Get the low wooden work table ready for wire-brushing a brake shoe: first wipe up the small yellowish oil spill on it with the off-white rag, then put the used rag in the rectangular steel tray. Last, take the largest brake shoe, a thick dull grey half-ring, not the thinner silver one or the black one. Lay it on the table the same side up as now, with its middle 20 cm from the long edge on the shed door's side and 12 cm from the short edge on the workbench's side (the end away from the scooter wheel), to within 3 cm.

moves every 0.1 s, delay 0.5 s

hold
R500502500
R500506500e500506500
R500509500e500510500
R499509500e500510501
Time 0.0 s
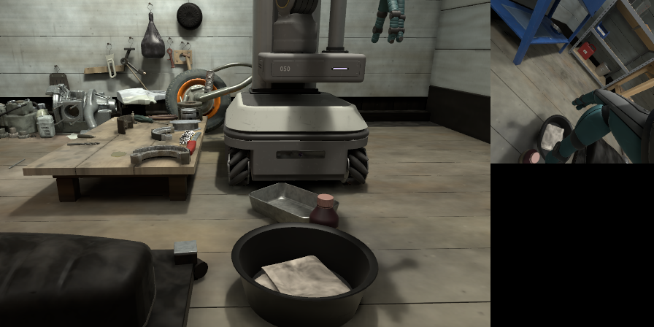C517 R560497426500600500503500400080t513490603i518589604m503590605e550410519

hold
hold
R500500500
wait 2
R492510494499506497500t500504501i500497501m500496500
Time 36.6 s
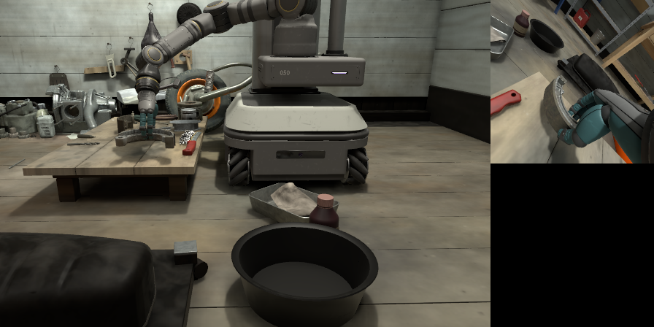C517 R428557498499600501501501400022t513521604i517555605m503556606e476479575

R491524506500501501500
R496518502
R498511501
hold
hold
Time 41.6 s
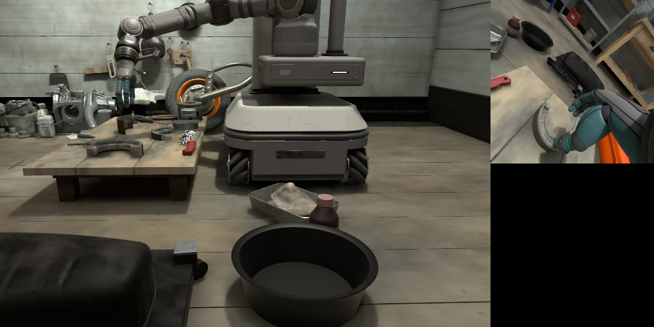C517 R416538510499600500498500400048t513509605i518570605m504570606e477473579

done
